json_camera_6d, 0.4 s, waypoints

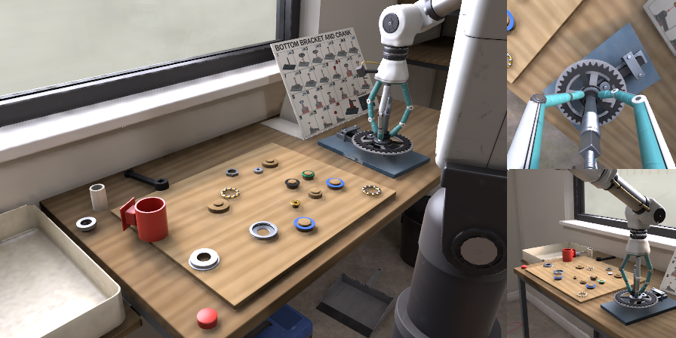R 353 -98 1192, 0 89 46, 48 -40 78, 32, tips 0 -23 199, 18 10 199, -20 11 199. Base. Camera 532, 0 -89 -46
{"arm": {"position": [0.353, -0.098, 1.192], "rotation": [-0.879, -0.222, 0.422, 0.477, -0.401, 0.782], "gripper": 0.032, "thumb": [0.000, -0.023, 0.199], "index": [0.018, 0.010, 0.199], "middle": [-0.020, 0.011, 0.199]}, "base": [0.000, 0.000, 0.000]}

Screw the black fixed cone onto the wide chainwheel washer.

{"arm": {"position": [0.353, -0.093, 1.195], "rotation": [-0.733, -0.314, 0.603, 0.680, -0.332, 0.653], "gripper": 0.018, "thumb": [0.000, -0.007, 0.194], "index": [0.000, -0.003, 0.192], "middle": [-0.001, -0.001, 0.192]}, "base": [0.000, 0.000, 0.000]}
